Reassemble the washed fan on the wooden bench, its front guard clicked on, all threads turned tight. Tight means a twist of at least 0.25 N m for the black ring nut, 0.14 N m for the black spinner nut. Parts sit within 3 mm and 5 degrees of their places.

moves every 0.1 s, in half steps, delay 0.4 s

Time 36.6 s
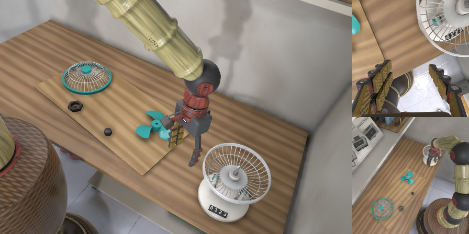C546 R521662376501600500563499423072e440523365

R409524568502464501500
R409524568502464501500
R409524568501464503500
R409524568501464503500
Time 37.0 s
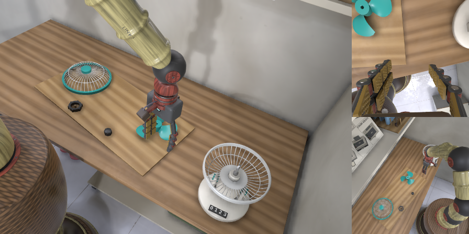C546 R503667390501600500581499441072e432521371

R411524567502462501500
R410526566502462501500
R410524569502464501500
R410526569502464501500
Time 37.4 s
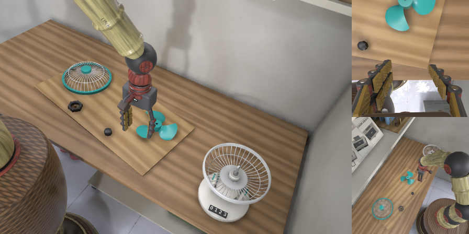C546 R485672404501600499593499463072e426521377

R410526569503464502500
R410526569503464502500
R410524569503464502500
R409526568501464503500
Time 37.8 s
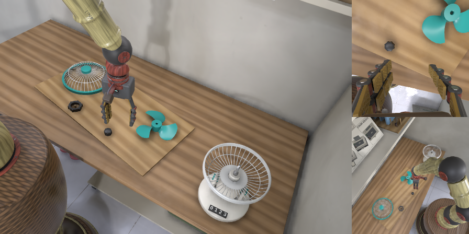C546 R467678418501600499599499488072e421522384

R409524571501464503500
R411524572502464501500
R412526570503462502500
R417526566503462502500
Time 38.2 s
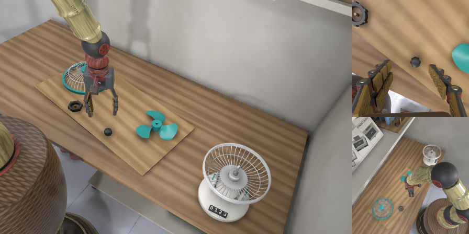C546 R449684432501600500599499513072e416524393

R422526561502464504500
R439528551501464503500
R455532534501466503500
R477528521502468501500e498522540
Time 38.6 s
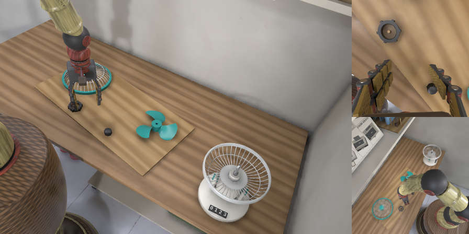C546 R431690446501600500592499538072e409528404

R490520510503474502500e502516529
R498510503e505510516
R501504498501494503500e505508507
Re502504504
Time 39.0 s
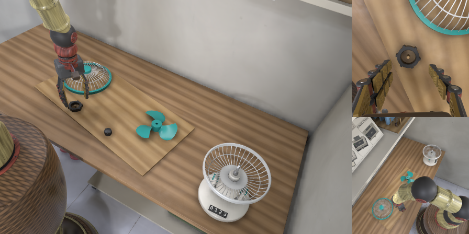C546 R419696455501600499580500560072e405533413

R501496498500500500500
hold
hold
hold
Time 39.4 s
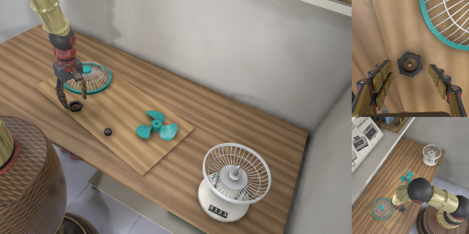C546 R419699457500600500574500567072e406534414

hold
R502498497
R505498496
hold
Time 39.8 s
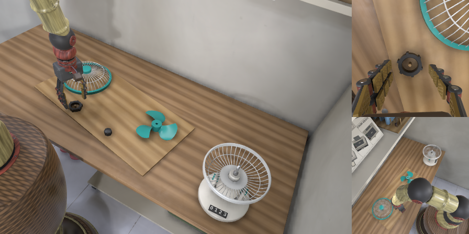C546 R419698457500600500574500567072e406534414

hold
hold
R497508498500494500500
R493518501500488500500
R496528500500484500500
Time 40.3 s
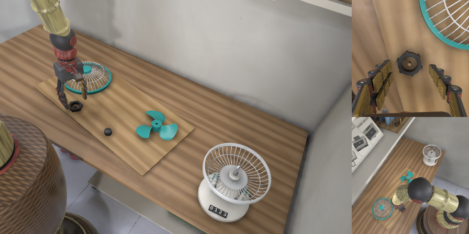C546 R419699456500600500574500567072e406534414

R500526500502484501474
R501520498502484501500
R501510498502486501500
R501504498500490500500
hold
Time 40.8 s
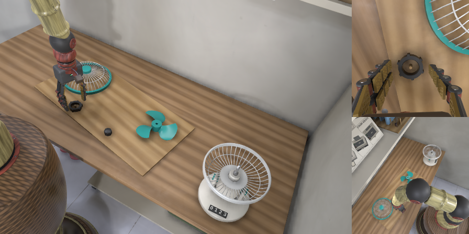C546 R418703457500600500569500573072e407538418

hold
hold
R500496496
hold
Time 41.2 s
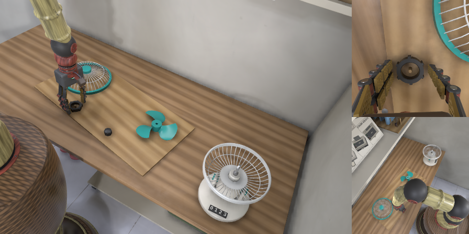C546 R418706457500600500562500578063e407539419

hold
R501496498500500500490
hold
hold
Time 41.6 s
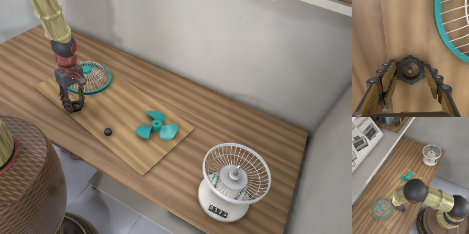C546 R418706457500600500562500578052e407539419

R501486498
R505470496
R522448485
R544436472
R570438457
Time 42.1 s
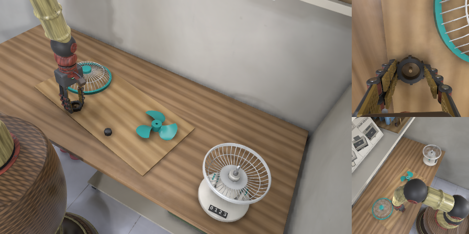C546 R418705457500600500562500578051e407539419

R589452445
R599462439
R599464439
R597464438
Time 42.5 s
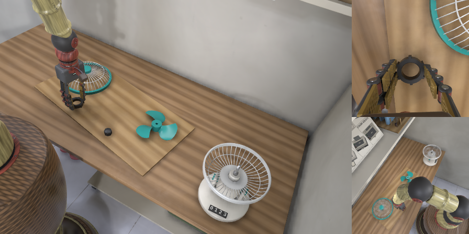C546 R424695453500600501562500578051e409531408

R597464438
R598462441
R598464441
R599464439498500499500
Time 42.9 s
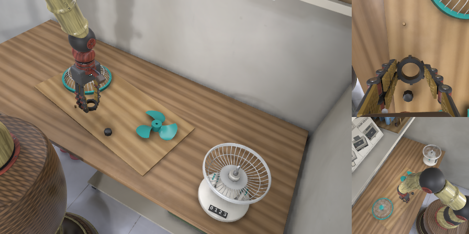C546 R443688441499600501562500578051e417526397

R599464439
R599462439
R598464441
R598462441
